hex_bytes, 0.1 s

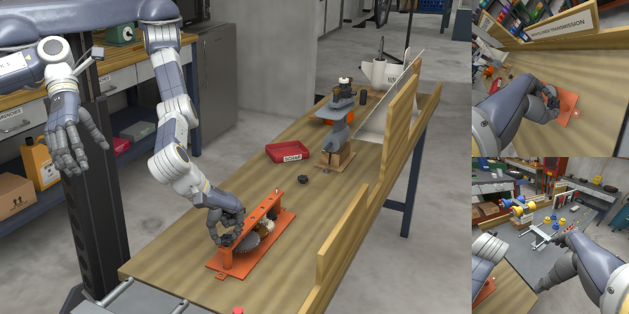R -296 410 854, 45 88 -13, -13 -8 -99, 96, tips 15 -12 123, 21 106 124, 4 106 125, -13 107 122, -28 104 102. L -35 640 885, 0 100 0, -92 0 -40, 14, tips 15 -26 125, 15 -66 126, 6 -43 74, -10 -41 66, -21 -39 59. Base. Camera 735, -1 44 90, 100 2 0

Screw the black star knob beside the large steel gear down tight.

8008008008008008000008008008008008008008008008008008008008008008008008008008007FF80DFFF80D77F7C88208B47BB7FE8057E78018007E87FD8007E6800800800
